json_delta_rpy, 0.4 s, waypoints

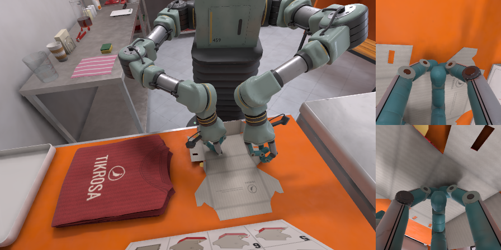R 562 -20 14, 7 27 -96, -96 -23 -13, 6, tips 0 -5 142, 7 4 145, 17 -9 108. L 602 120 33, 28 26 -92, 55 74 38, 6, tips 0 5 142, 9 -4 147, 17 10 108. Base. Camera 943 -43 571, -66 -14 -74, -12 99 -8

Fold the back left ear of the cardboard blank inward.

{"right": {"position": {"x": -2.5, "y": 0.0, "z": -8.3}, "rotation": {"roll": -0.1, "pitch": 0.7, "yaw": 0.0}, "grip": 0.08, "thumb": {"thumb_x": 0.0, "thumb_y": 1.3, "thumb_z": 0.1}, "index": {"index_x": 7.1, "index_y": 7.2, "index_z": 4.9}, "middle": {"middle_x": 0.2, "middle_y": 0.1, "middle_z": 0.0}}, "left": {"position": {"x": 6.7, "y": -13.6, "z": 7.1}, "rotation": {"roll": -4.1, "pitch": -2.2, "yaw": -0.7}, "thumb": {"thumb_x": 0.0, "thumb_y": -0.2, "thumb_z": -0.6}, "index": {"index_x": -4.8, "index_y": -6.4, "index_z": -3.2}, "middle": {"middle_x": 0.4, "middle_y": 0.0, "middle_z": -0.1}}, "base": {"forward": -0.1, "left": 0.0, "turn_left": 0.0}}
